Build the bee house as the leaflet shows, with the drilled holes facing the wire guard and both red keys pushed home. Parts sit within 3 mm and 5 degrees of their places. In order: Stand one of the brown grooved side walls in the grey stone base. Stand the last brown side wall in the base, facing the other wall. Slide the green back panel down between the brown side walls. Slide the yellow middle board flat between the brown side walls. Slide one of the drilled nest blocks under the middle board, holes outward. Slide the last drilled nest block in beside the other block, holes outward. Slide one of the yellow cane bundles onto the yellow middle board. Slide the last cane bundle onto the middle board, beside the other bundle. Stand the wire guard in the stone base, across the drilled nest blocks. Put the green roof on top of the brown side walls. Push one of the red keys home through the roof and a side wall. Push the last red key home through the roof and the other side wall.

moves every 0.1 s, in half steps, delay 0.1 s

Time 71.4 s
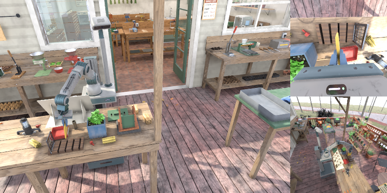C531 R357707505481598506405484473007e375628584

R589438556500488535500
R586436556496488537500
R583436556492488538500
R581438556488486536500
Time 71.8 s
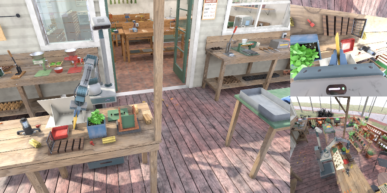C531 R374694517458590503414461466007e392619598

R579438557485484536500e566466589
R576438557479484536500
R576438557475482535500
R575440556474480533500
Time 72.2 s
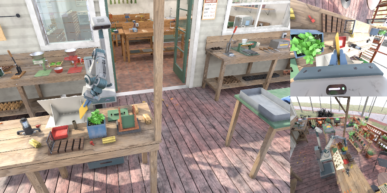C531 R390682529437576486432436465007e405612616

R575444556469478532500
R575448556467476529500
R575450559464474526500
R572454558463472522500
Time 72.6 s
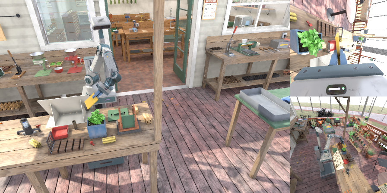C531 R405671541427555459452417472007e410606635

R572462558463470519500
R573468560463466516500
R575476564463464513500
R573486566463462510500
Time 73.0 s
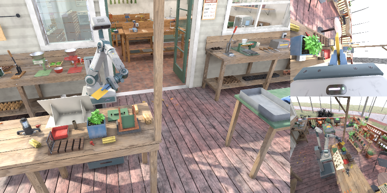C531 R419663553434531432468406487007e409603650

R572498567466460508500
R572510567469458508500
R569526570473456506500
R567540571477454508500
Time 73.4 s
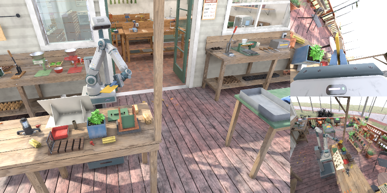C531 R434663567456509410475403502007e407601661

R565556571483454508500
R558570569487456510500
R549586564491460511500e561546550
R542598559495464513500e569558550
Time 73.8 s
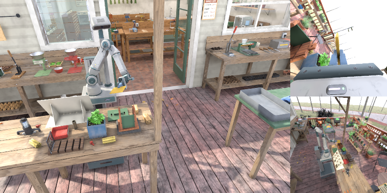C531 R446676582487496401479403507007e413605670

R535608552498468513500
R527616546501472516500
R516622537504476516500
R509626530505480514500e574596532
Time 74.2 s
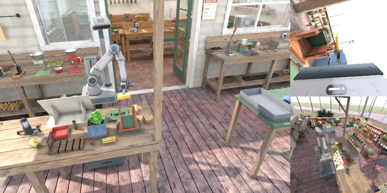C531 R453698592510494401487401505007e428619680

R501626521505484514500e571604526
R498620513505490514500e565604516
R496596496505494511500e551586501
R496570484504496507500
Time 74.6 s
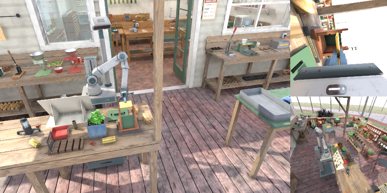C531 R453723596520498402497400501007e443640685

R498538480
R502514484501500501500
hold
R500498497
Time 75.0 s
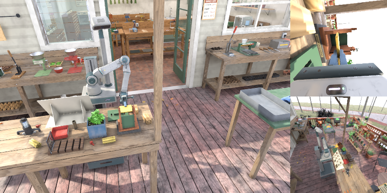C531 R454730593521500402499400499007e448649683

hold
hold
R499498496
R499498493
R499498490499500499500
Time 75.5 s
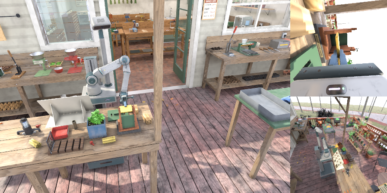C531 R454730592521500402499400499007e448649683

R500500489
R502500487
R502500487
R502498487
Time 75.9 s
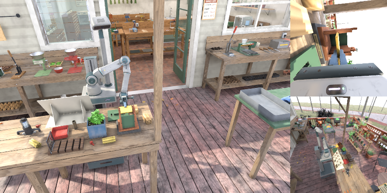C531 R454730590521500402499400500007e449649681

R500500503
hold
hold
hold
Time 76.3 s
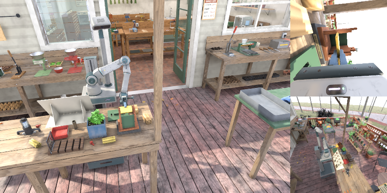C531 R454730590521500402499400500007e449650681

hold
hold
R499498499
R499498493
R500498489501502499500
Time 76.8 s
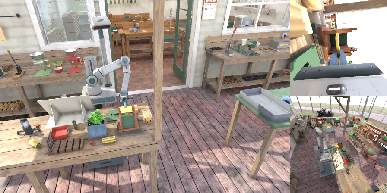C531 R454730590521500402499400500007e449649681

R502500487
R502500487
R502500487
R502500487
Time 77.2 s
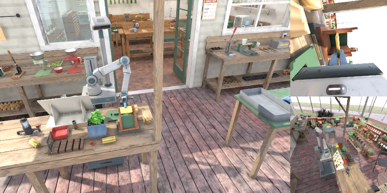C531 R454729587520500402498400500007e449649679

R502500487
hold
hold
R499500499
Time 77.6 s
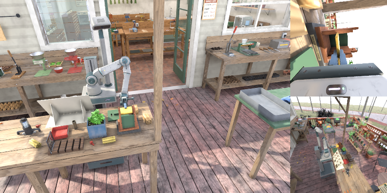C531 R455729586520500402498400500007e450649678

hold
hold
R500500500
R500500497
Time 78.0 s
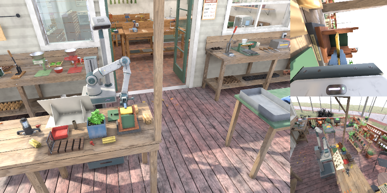C531 R455729585520500402498400500007e450650678

R502500487
R505500470
R508500451
R513500435
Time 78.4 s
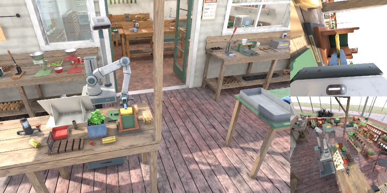C531 R455729582520500402498400500007e450650676

R515500428e511516456
R512500428e510516458
R512500437e507512461
R510500446e504508463
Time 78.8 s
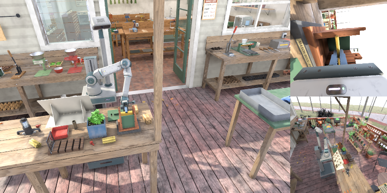C531 R458730567520500402498400500007e453652667

R507500463e503508477
R503500480e502506487
hold
hold
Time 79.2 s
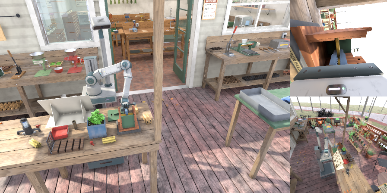C531 R460730561520500402498400500007e454654662

hold
R500500500500500500515
hold
hold
hold
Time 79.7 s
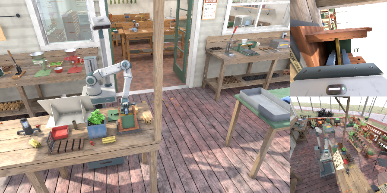C531 R460730561520500402498400500022e454654662

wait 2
R498500510
R494498522
R488496542503504497500
R480492555506510494500
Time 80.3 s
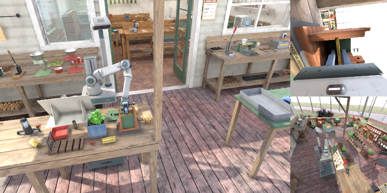C531 R459729564520500402498400500022e453653663

R472482557514518489500
R466474551525528482500
R464468543530534477500
R464470537533538471516
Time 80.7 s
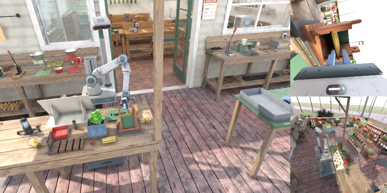C531 R453726575506511401488401488022e448641668

R471476539533538468500
R478482540535536467533
R489488546535534464500
R500494550536532463540
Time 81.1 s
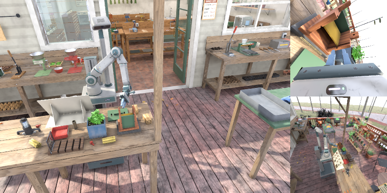C531 R448721583487536408462412471022e434622665

R510500554536530463540
R518504557535528461540
R525506561535528461512
R535508563536526460500
